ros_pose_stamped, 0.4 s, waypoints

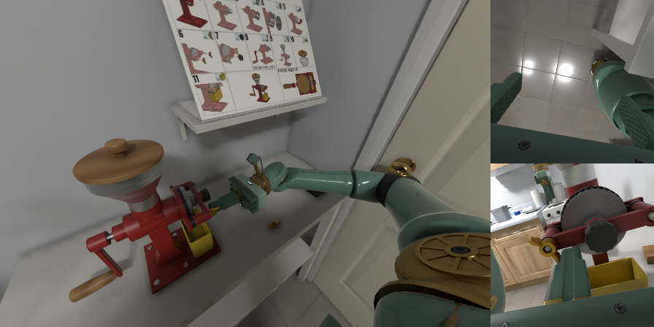R 433 -140 144, -1 100 0, 100 1 -7, 0. L 330 465 182, 0 0 -100, 0 -100 0, 110. Base. Head -34 34. Camera 170 -50 456, 68 -47 -56, -57 -83 0
right_pose: {position: {x: 0.4335, y: -0.1396, z: 0.1438}, orientation: {x: -0.514, y: -0.483, z: -0.482, w: 0.520}}
right_gripper: {position: 0.0000}
left_pose: {position: {x: 0.3300, y: 0.4646, z: 0.1817}, orientation: {x: -1.000, y: -0.001, z: 0.001, w: 0.000}}
left_gripper: {position: 0.1100}
base: {forward: 0.0000, left: 0.0000, turn_left: 0.000}
head: {pan: -0.601, tilt: 0.600}

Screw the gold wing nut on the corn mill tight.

right_pose: {position: {x: 0.4327, y: -0.1584, z: 0.1458}, orientation: {x: -0.519, y: -0.480, z: -0.477, w: 0.522}}
right_gripper: {position: 0.0320}
left_pose: {position: {x: 0.3300, y: 0.4645, z: 0.1819}, orientation: {x: -1.000, y: 0.000, z: 0.000, w: 0.000}}
base: {forward: 0.0000, left: 0.0001, turn_left: 0.000}
